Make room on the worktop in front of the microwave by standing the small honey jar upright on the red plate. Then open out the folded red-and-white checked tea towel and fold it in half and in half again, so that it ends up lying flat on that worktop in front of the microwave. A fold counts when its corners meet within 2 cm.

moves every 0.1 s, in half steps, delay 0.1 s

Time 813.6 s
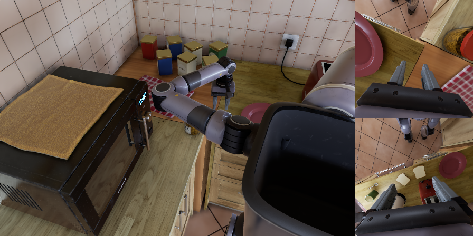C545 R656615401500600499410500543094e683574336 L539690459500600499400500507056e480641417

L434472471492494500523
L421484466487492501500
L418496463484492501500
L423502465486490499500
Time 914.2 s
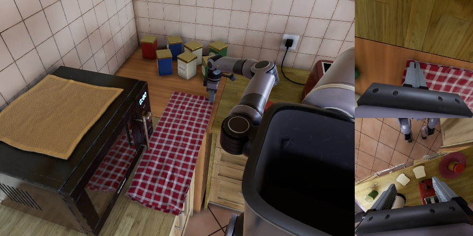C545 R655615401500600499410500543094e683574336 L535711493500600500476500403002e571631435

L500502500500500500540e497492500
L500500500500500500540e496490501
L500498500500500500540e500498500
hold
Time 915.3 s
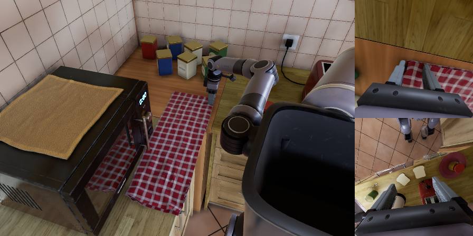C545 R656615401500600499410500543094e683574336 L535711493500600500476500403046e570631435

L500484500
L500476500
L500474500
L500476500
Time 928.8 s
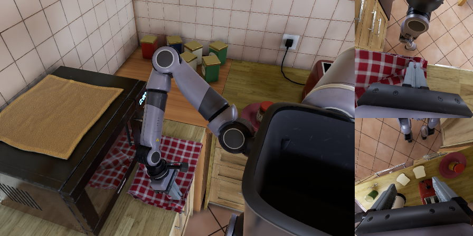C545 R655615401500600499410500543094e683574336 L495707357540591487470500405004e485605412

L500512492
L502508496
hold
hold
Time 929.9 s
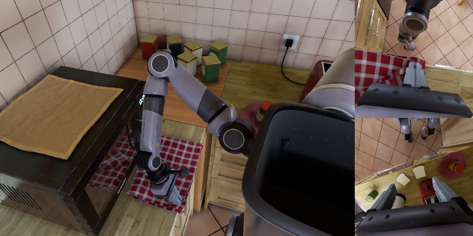C545 R656615401500600499410500543094e683574336 L495708355540591487469500405005e483607412

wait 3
L500498500
hold
L500498500
L500498497
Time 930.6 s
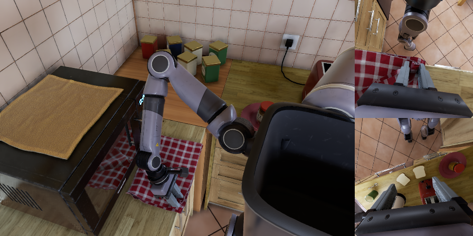C545 R656615401500600499410500543094e683574336 L495708355541590487469500405026e483607412

L499498493
L496498487
L493498480
L491494475
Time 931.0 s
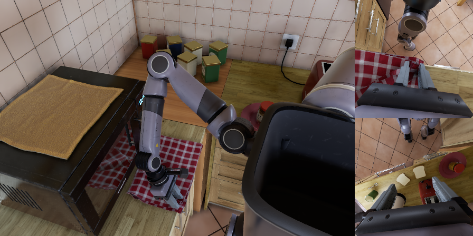C545 R656615401500600499410500543094e683574336 L494708353541590487469500405026e482608411

L493486474
L494474481
L496462487
L499460493e514480504
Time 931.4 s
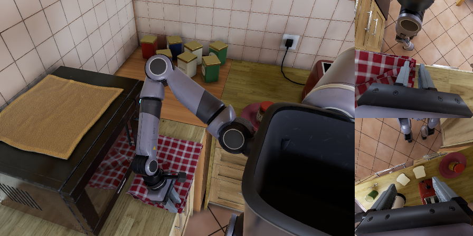C545 R655615401500600499410500543094e683574336 L492704348541590487469500405026e482608411

L500470497
L498482504501502501516
L495490512501504504500
L491492529502508509500
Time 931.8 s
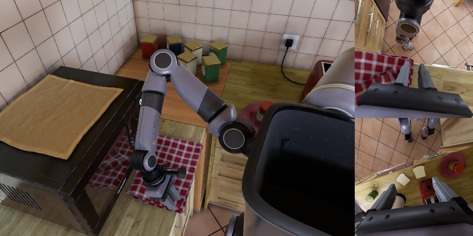C545 R655615401500600499410500543094e683574336 L492698348539591487468500405026e485604412

L487490552505514514500
L482490573509520519500
L477492588512524522500
L475498595513526523500
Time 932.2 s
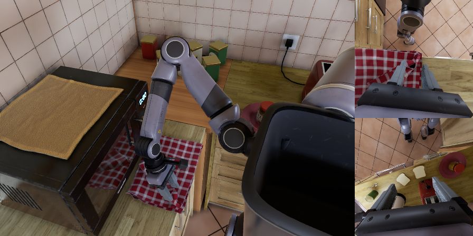C545 R656615401500600499410500543094e683574336 L489696361527596488457500410042e500594417

L477504596514526522500
L478510595515524519500
L480516591515522519500
L482520578513520518500e514474479
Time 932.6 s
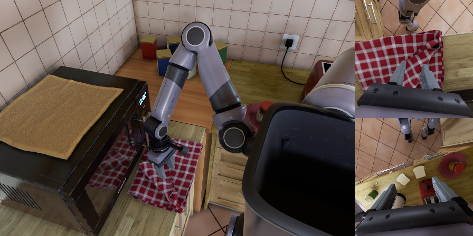C545 R656615401500600499410500543094e683574336 L484697382509599494440500420042e512586417

L485520564512516513500
L488516549511512512500
L491510532507508507500e495496494
L496506517504504504500e500504506
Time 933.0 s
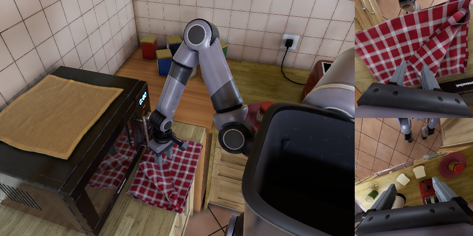C545 R655615401500600499410500543094e683574336 L481701394499600501432500427042e511583414

L498504507e501504504
Le499500499
hold
hold
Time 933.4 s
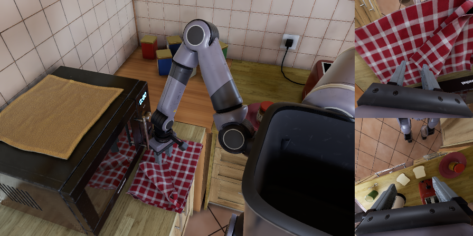C545 R656615401500600499410500543094e683574336 L480702396497600502431500428042e511584414

L503508500
L504518499500498500500e487514509
L506528497500496500500e484526518
L504532496500496500500e475526511
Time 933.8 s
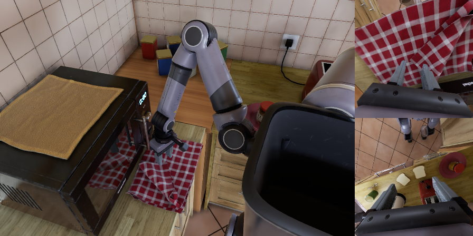C545 R655615401500600499410500543094e683574336 L481705396497600502432500427042e509587416

L503530497
L501524499500498500500
L501516501
L500508500
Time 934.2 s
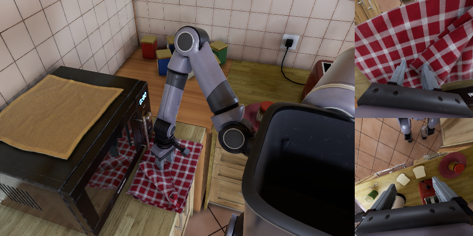C545 R655615401500600499410500543094e683574336 L482711395497600502433500426042e504590417

hold
L500502500500500500497
hold
hold
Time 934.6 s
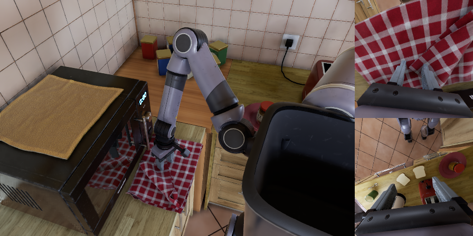C545 R656615401500600499410500543094e683574336 L482711395497600502433499426039e504591417

hold
hold
L501502501
hold
L501502501501500499500
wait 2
L501502501500500500490
L501502501500500500490
L501502501501500499490
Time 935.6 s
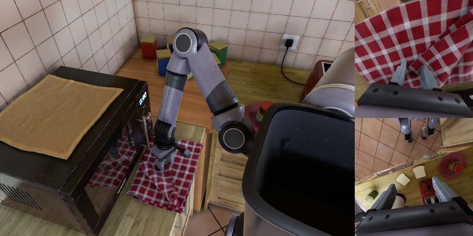C545 R656615401500600499410500543094e683574336 L482711395497600502433499426039e504591417

hold
hold
L501502501500500500490
L501502501500500500490
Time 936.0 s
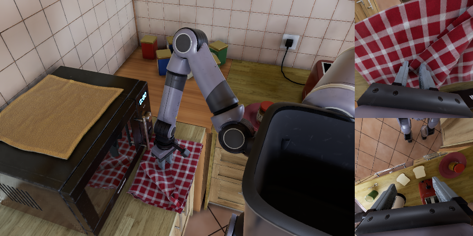C545 R656615401500600499410500543094e683574336 L482711395497600502433500426030e504591417

L501502501501500499490
hold
hold
L501502501500500500490
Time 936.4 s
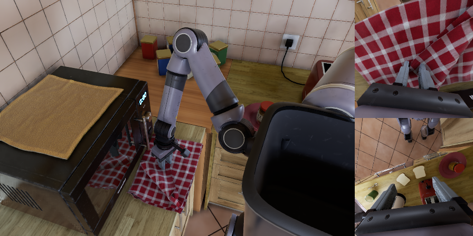C545 R656615401500600499410500543094e683574336 L482711395497600502433500426020e504591417

L501502501500500500490
L501502501501500499490
hold
L500502500500500500494
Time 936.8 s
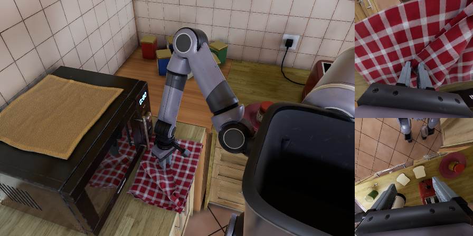C545 R656615401500600499410500543094e683574336 L482711395497600502433500426011e504591417

L500502500500500500494
L501502501501500499495
hold
hold
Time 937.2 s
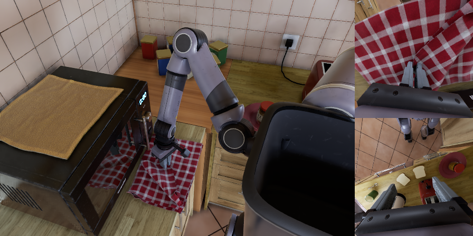C545 R656615401500600499410500543094e683574336 L482711395497600503433500426003e504591417

L500502500500500500495
hold
hold
hold
hold
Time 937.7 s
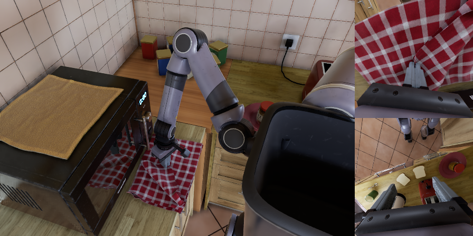C545 R656615401500600499410500543094e683574336 L482711395497600502433500426002e504591417

hold
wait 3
L499496499
L496488496
L491474487501498501500
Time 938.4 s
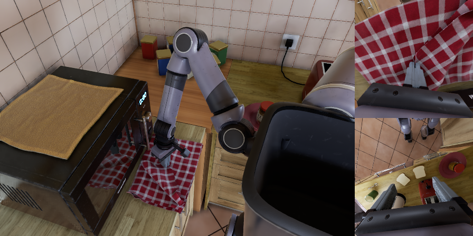C545 R655615401500600499410500543094e683574336 L481710395497600502433500426002e504590417

L486462478503498503500
L474456465507498507500
L460458453509496510500
L446470443509494513500e475512496
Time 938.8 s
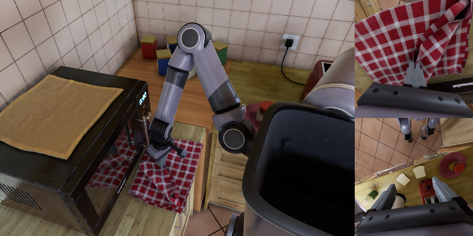C545 R656615401500600499410500543094e683574336 L476701387492599507435500424002e506586414

L435486443512492516500e450532499
L435504448513492518500e436552501
L440516454512494516500e432558496
L450524462508494515500
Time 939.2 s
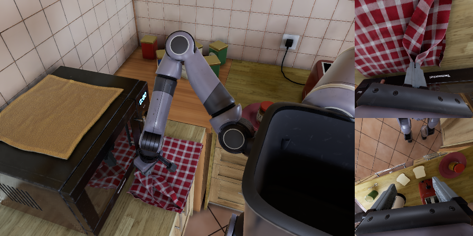C545 R655615401500600499410500543094e683574336 L462701376480597516439500421002e493596414

L460530471505496512500
L470530479502498509500e462546494
L477524486503498506500e473546503
L485516489501498504500e483532502
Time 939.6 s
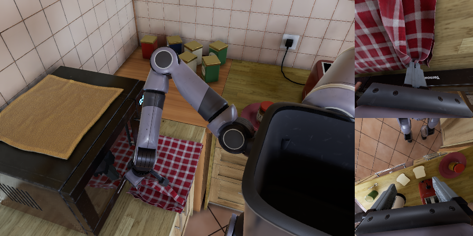C545 R655615401500600499410500543094e683574336 L455707371473594518441498419002e484606412

L492510494
L497506497
hold
hold
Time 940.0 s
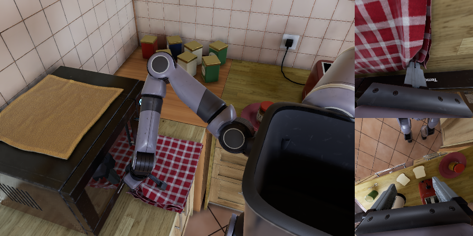C545 R656615401500600499410500543094e683574336 L453709370472594518441498419002e483608412

L500500500
hold
L499500499
L497500497
L495500494
L493500490
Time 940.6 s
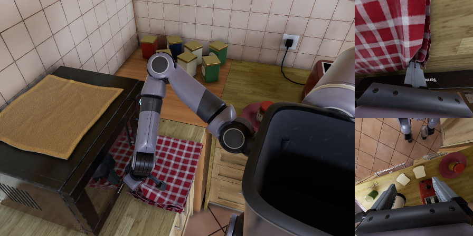C545 R656615401500600499410500543094e683574336 L453709369472594518441498419002e482609412

L492502488
L493502490
L495500491
L496500496501500501524
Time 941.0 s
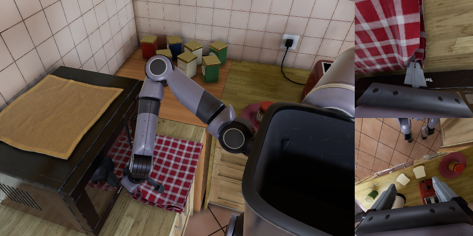C545 R656615401500600499410500543094e683574336 L451709367472594518441498419002e481611411

hold
L499500499500500500500
hold
L500500500
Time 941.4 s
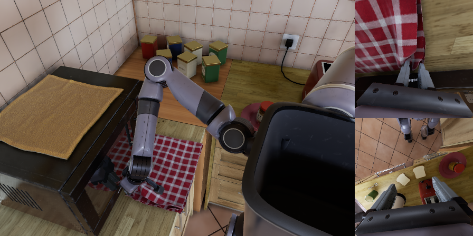C545 R655615401500600499410500543094e683574336 L451709367471594519441498419026e480611411

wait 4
L500498500
hold
L497498494
L494498487
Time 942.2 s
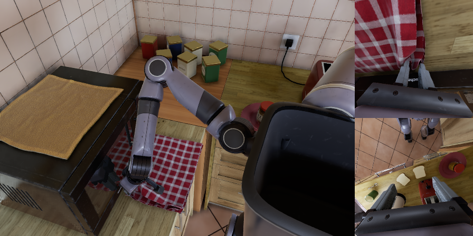C545 R656615401500600499410500543094e683574336 L451708367471594519441498419026e480611411

L491494478
L492488470
L500472467499500499500
L513460470497498497500
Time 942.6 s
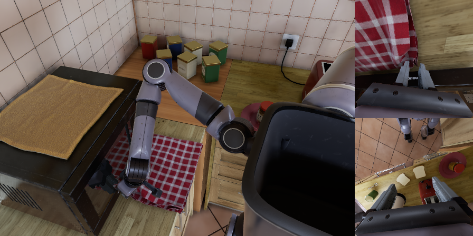C545 R655615401500600499410500543094e683574336 L449706361472594519441498419026e478614410

L524460473495492488500
L530466476491486481500
L534478478487482471500
L538488476482478462500
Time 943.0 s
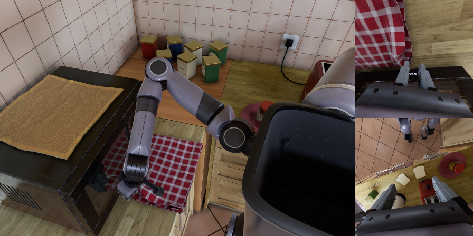C545 R656615401500600499410500543094e683574336 L455698356481597512447500415026e481612412

L539494478479476462500
L535494482482478465500
L528494486486482472500
L518496490491488481500
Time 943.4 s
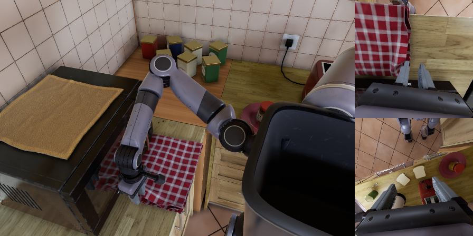C545 R656615401500600499410500543094e683574336 L463696351507600498462501407026e483613415

L509498495
hold
L500500500500500500500
hold
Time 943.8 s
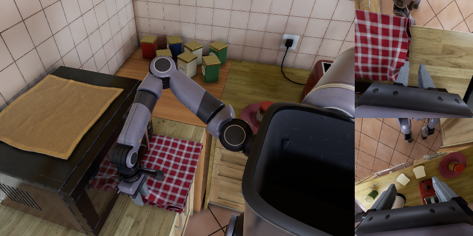C545 R656615401500600499410500543094e683574336 L465696350513599495466500406026e483614415

hold
L499500511501502504488
L497502524502504509500
L495504542506506516500
L491504559512510522500
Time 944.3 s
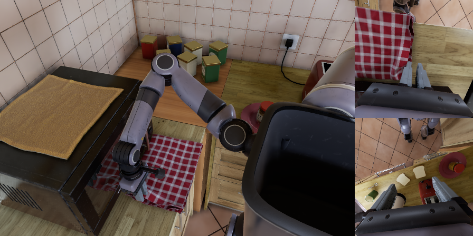C545 R655615401500600499410500543094e683574336 L464696355506600497463500407014e486610417

L491508573513514526500
L490512579511516530500
L492520572510514529500
L493528558507510523500
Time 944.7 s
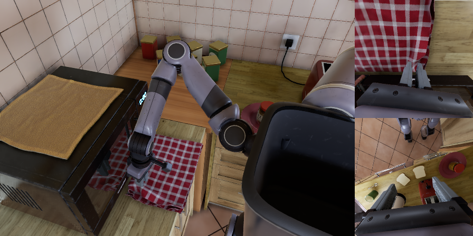C545 R656615401500600499410500543094e683574336 L462699371485599506454498411014e496602420

L492532542506508516500
L494530527505504509500
L496524514503502503500
L498516507
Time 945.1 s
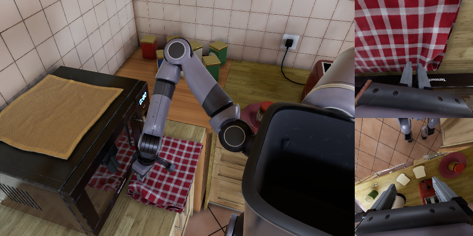C545 R655615401500600499410500543094e683574336 L461706378478597509450497413014e495602420

L500508503
hold
hold
L497506500
L493512498
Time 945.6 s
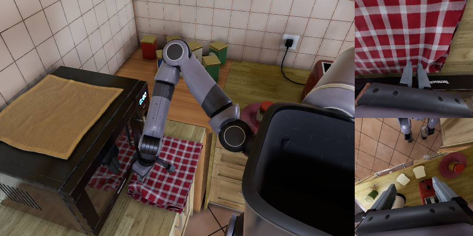C545 R656615401500600499410500543094e683574336 L461707378478597510450497413014e494603420

L485516492501500501500
L481516485501498504500
L479510476504496507500
L478502469505496509500
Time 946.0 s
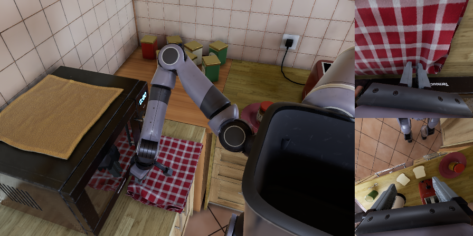C545 R655615401500600499410500543094e683574336 L458710376476597510451497413014e489607418

L479500465504498507500
L478500463503498506500
L479500462
L479500459
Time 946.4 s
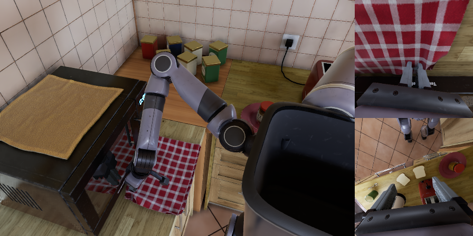C545 R656615401500600499410500543094e683574336 L453710368471595513453497412014e483613415

L479498459
L481496461
L483488464
L492476467
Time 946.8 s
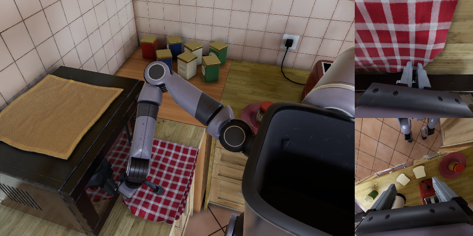C545 R655615401500600499410500543094e683574336 L448709359471595513453497412014e478619411

L507458475499498496500
L528448486496496490500
L554452503493492480500
L576464518490488471500
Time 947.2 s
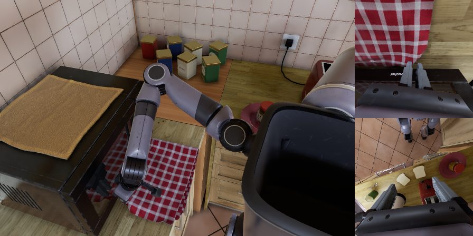C545 R655615401500600499410500543094e683574336 L452700355476596510455498411014e482616415

L585480534488488468500e563454543
L587492546489490470500e570456542
L581504554489492473500
L572510553491492475500
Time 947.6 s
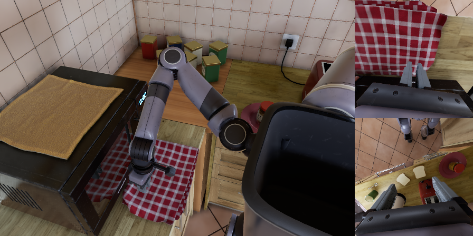C545 R656615401500600499410500543094e683574336 L470696363498600501463500407014e496607424

L553508541494494481500
L533506527495498488500
L516504515
hold
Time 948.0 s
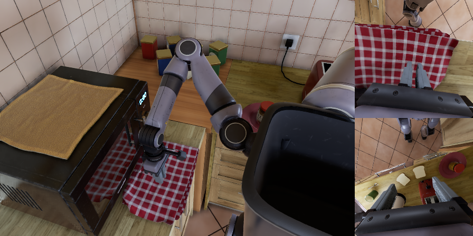C545 R656615401500600499410500543094e683574336 L480698371509599496466499406014e505605428

L500500500501500499500
hold
hold
L502502511501500501500
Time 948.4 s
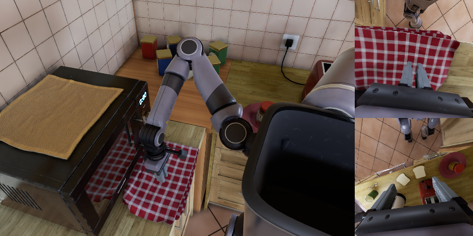C545 R655615401500600499410500543094e683574336 L481698371510599496466500406014e504605428

L506502527
L512504549501500504500
L518510567503500506500
L521518580503500506500
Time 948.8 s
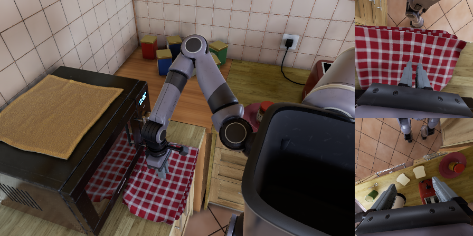C545 R655615401500600499410500543094e683574336 L482699379508600497466500406014e514602431

L520524585
L517532576501500501500
L515538559
L509536537501500501500
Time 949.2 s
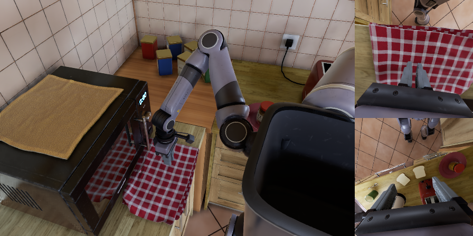C545 R656615401500600499410500543094e683574336 L487705396506600497466500406014e525602434

L503530521e490504501
L501520510e486502499
L501512504
L503506503
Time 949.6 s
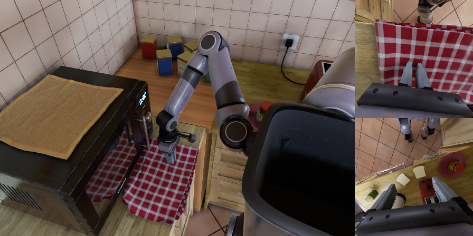C545 R655615401500600499410500543094e683574336 L488711400505600498466500406014e523604434

L504502507
L506498513
L509498516
L510500518
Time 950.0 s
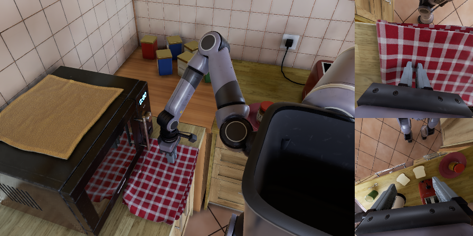C545 R656615401500600499410500543094e683574336 L489711402505600498466500406014e525603434

L509500519
L505500514
L505500509
L504500504
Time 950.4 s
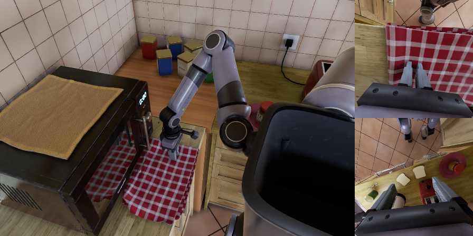C545 R656615401500600499410500543094e683574336 L490711405505600498466499406014e528603434

L501500501
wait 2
L500502500
hold
L501502504
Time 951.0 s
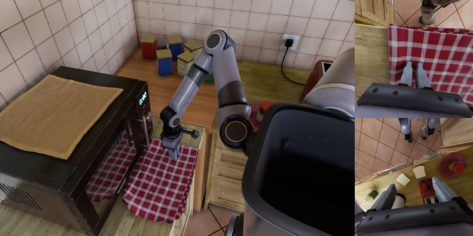C545 R656615401500600499410500543094e683574336 L491711406505600498466500406014e528603434

L503502506
L505500509
L506500513
L508500515
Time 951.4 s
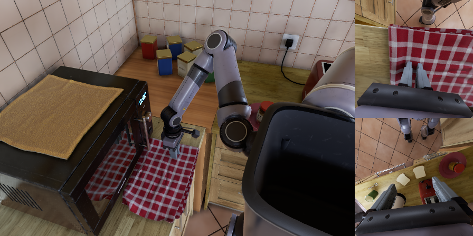C545 R655615401500600499410500543094e683574336 L492711407505600498466500406014e530603435

L506500513
L505500512
L502500509
L501500504
